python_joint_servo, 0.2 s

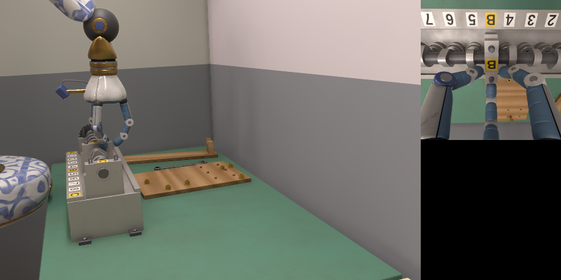R joints 5 5 -3 130 1 48 -71, 367 -44 147, -4 2 -100, 49 87 0, 26, tips 0 -22 147, 18 12 148, -16 10 146. Torso joints 458. Base. Camera 306 -1027 353, 29 93 -22, 95 -30 -4
arm.servo_j([0.096, 0.082, -0.060, 2.266, 0.026, 0.832, -1.236])
arm.gripper.move(0.026)
arm.move_thumb(0.000, -0.022, 0.147)
arm.move_index(0.018, 0.012, 0.148)
arm.move_middle(-0.016, 0.010, 0.146)
torso.move(0.458)
base.move(0.000, 0.000, 0.000)

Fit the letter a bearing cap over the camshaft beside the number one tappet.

arm.servo_j([0.094, 0.081, -0.059, 2.266, 0.024, 0.834, -1.233])
arm.gripper.move(0.028)
arm.move_index(0.019, 0.012, 0.146)
arm.move_middle(-0.018, 0.011, 0.146)
